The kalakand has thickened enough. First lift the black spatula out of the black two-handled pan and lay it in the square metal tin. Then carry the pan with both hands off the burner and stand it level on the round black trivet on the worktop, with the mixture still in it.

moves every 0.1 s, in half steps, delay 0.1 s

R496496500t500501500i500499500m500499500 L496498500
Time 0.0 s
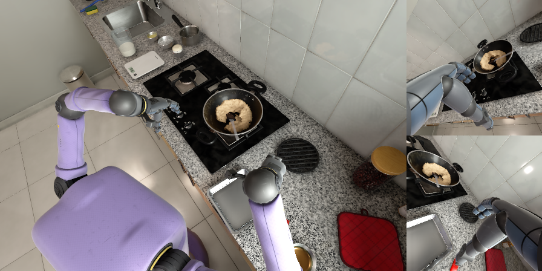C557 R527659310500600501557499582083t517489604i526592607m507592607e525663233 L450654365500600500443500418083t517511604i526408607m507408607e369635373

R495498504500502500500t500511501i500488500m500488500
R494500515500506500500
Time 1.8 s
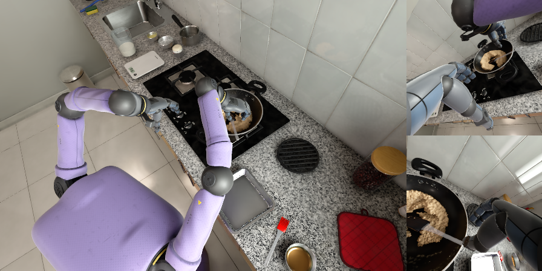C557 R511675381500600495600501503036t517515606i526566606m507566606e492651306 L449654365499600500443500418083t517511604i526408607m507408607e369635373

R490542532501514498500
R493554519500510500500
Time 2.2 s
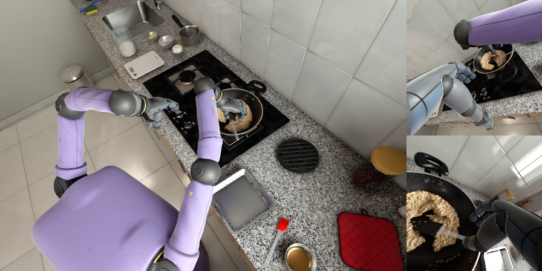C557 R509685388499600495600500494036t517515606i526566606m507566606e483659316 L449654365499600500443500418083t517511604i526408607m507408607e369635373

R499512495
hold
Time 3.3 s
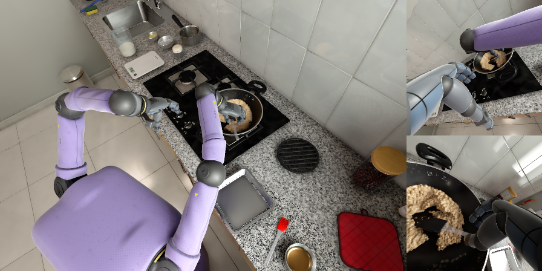C557 R509691388500600495600500495027t517520605i526563606m507563606e487661315 L449654365499600500443500418083t517511604i526408607m507408607e369635373

R498536496500498500500
R499530495i500502501m500502501
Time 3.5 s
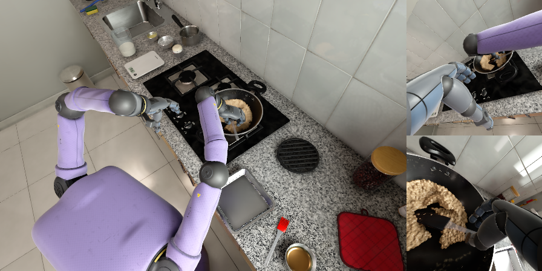C557 R508696388500600495600500495025t517522605i526562606m507562606e489663314 L450654365499600500443500418083t517511604i526408607m507408607e369635373

R498522496
R498514496
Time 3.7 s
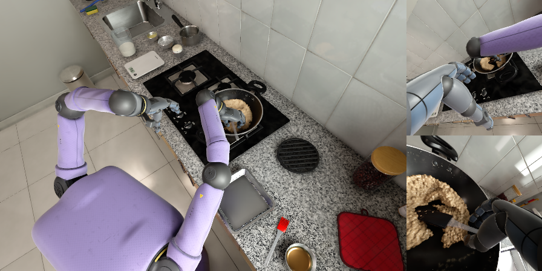C557 R508699387500600495600500496030t517518605i526564606m507564606e491664314 L450654365499600500443500418083t517511604i526408607m507408607e369635373

hold
hold
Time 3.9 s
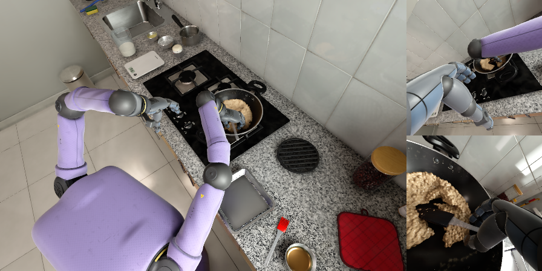C557 R508700387500600495600500496030t517518605i526563607m507563607e492665314 L449654365499600500443500418083t517511604i526408607m507408607e369635373

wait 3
R499496495
hold
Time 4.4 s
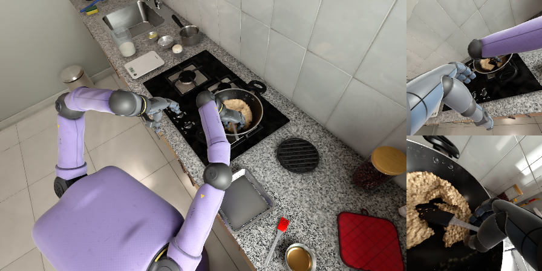C557 R508700387500600495600500496031t517517605i526563607m507563607e492665314 L449654365499600500443500418083t517511604i526408607m507408607e369635373

R498496496
hold
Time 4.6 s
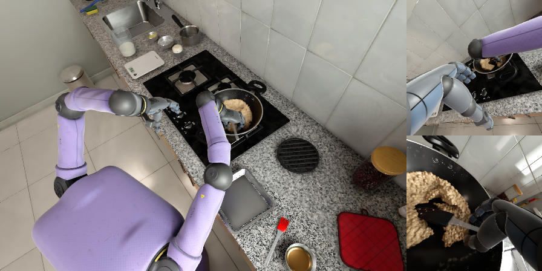C557 R508700387500600495600500496031t517517605i526563607m507563607e492665314 L449654365499600500443500418083t517511604i526408607m507408607e369635373

hold
Rt500503500i500496500m500496500
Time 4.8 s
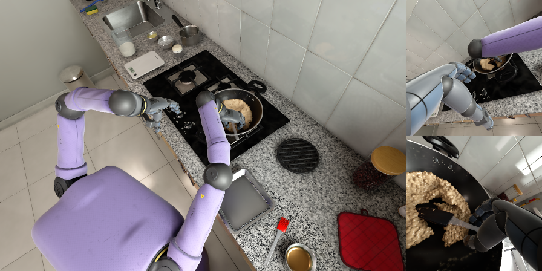C557 R508700387500600495600500496031t517517605i526563607m507563607e492665314 L449654365499600500443500418083t517511604i526408607m507408607e369635373

Rt500505500i500495500m500495500
Ri500495500m500495500
Rt500504500i500495500m500495500
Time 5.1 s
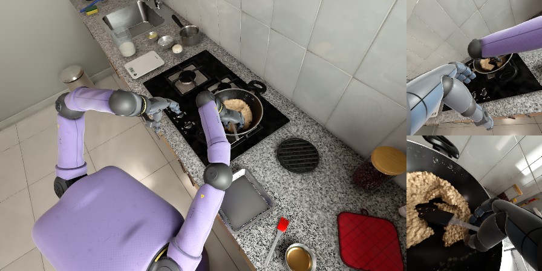C557 R508700387500600495600500496025t517520605i526560607m507560607e492665314 L449654365499600500443500418083t517511604i526408607m507408607e369635373

Rt500503500i500495500m500495500
Rt500503500i500495500m500495500
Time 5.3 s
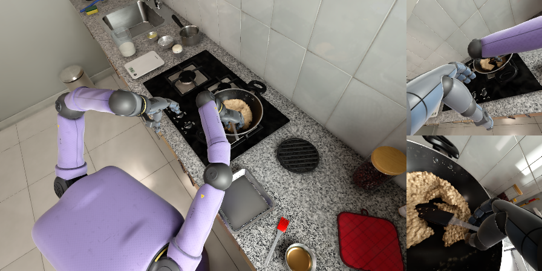C557 R508700387500600495600500496020t517522605i526558607m507558607e492665314 L449654365499600500443500418083t517511604i526408607m507408607e369635373

Rt500503500i500495500m500495500
Rt500503500i500495500m500495500
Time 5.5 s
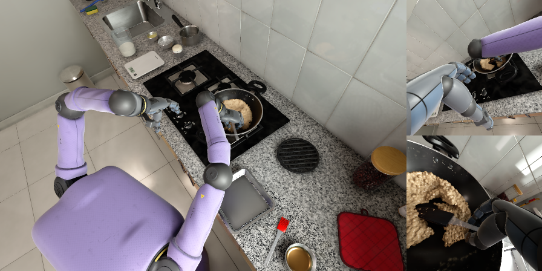C557 R508700387500600495600500496015t517524605i526554607m507554607e492665314 L449654365499600500443500418083t517511604i526408607m507408607e369635373

Rt500503500i500495500m500495500
Rt500504500i500495500m500495500
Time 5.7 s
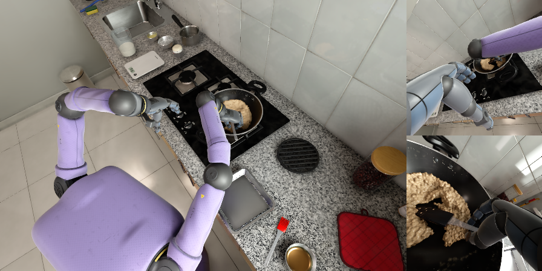C557 R508700387500600495600500496011t517525605i526551607m507551607e492665314 L449654365499600500443500418083t517511604i526408607m507408607e369635373

Rt500502500i500499500m500494500
Rt500504499i500497498m500498499
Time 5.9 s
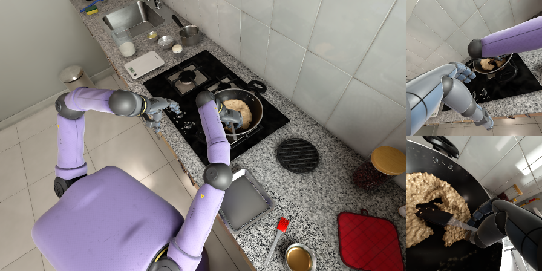C557 R508700387500600495600500496007t517526606i526549607m507549607e492665314 L449654365499600500443500418083t517511604i526408607m507408607e369635373

Rt502518493i500488493m500494496
Rt503530486i500480488m500489494
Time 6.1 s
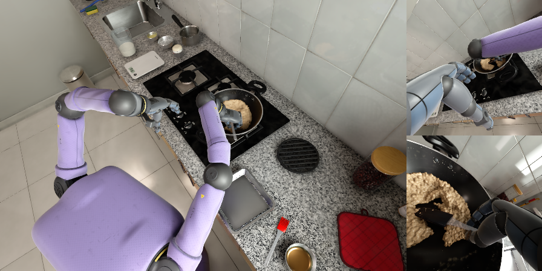C557 R508700387500600495600500496006t517527606i526548607m507548607e492665314 L449654365499600500443500418083t517511604i526408607m507408607e369635373

R498496496t504532483i500478486m500488494
R499490495503502499500t504524486i500482488m500491496
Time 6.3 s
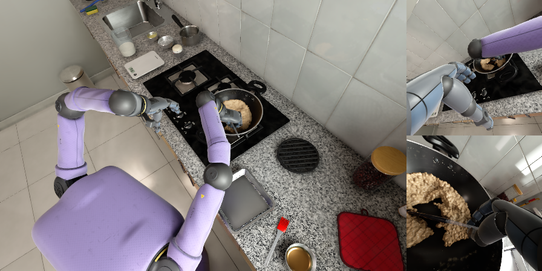C557 R508700387500600495600500496000t517537602i526543604m507543604e492665314 L450654365499600500443500418083t517511604i526408607m507408607e369635373

R499482490507504500500i500482488
R500468484513506498500t504523487i500482488m500491496
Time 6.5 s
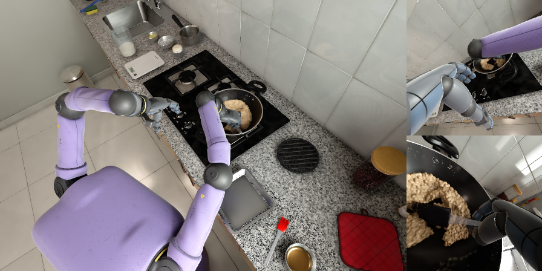C557 R508700387500600496600500495000t517539601i526542604m507542604e492665314 L449654365499600500443500418083t517511604i526408607m507408607e369635373

R500454477518508497500t503519490i500484490m500492497
R499442471520510498500t503514494i500488493m500495498
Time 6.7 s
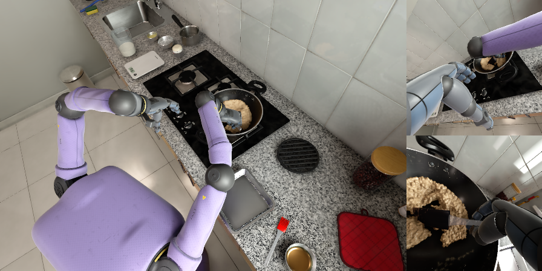C557 R508697386500600500600500493000t517539602i526541604m507542604e494663311 L449654365499600500443500418083t517511604i526408607m507408607e369635373

R500436465520510498500t502508497i500492496m500497499e523466462
R497432461517508499500t502508497i500492496e518464462
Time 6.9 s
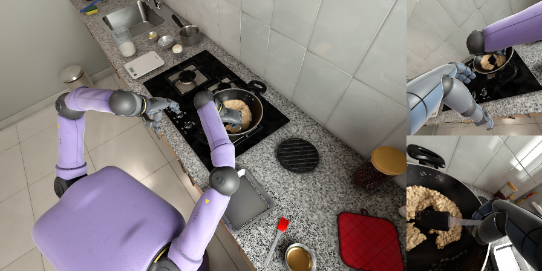C557 R508691383502600508599499489000t517539602i526542604m507542604e497660307 L450654365499600500443500418083t517511604i526408607m507408607e369635373

R497430459515508498500i500491496m500496499e511458458
R499434460514508499500t502511496i500490495e504454458
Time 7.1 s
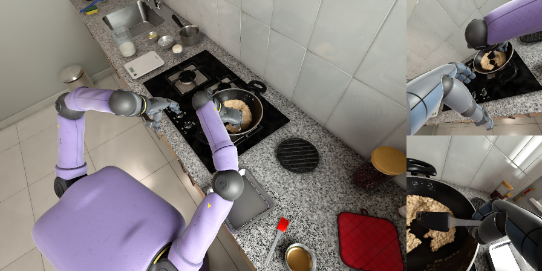C557 R508684380503599515599499486000t517538603i526542605m507542605e500655303 L450654365499600500443500418083t517511604i526408607m507408607e369635373

R498442464514508499500t502512495m500495498e497454461
R498458473510506499500t502513495i500489494e496468472
